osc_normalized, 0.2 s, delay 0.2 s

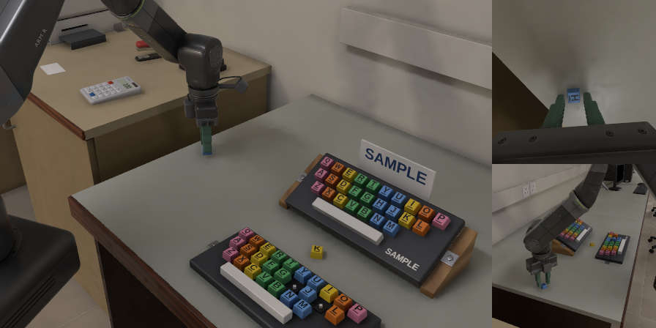R 614 -163 26, 0 0 -100, -85 -52 0, 30. Base. Camera -381 -640 654, 79 30 -53, 35 -94 0

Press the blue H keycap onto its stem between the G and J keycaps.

[0.000, 0.000, -0.011, 0.000, 0.000, 0.000, 0.46, 0.000, 0.000, 0.000]
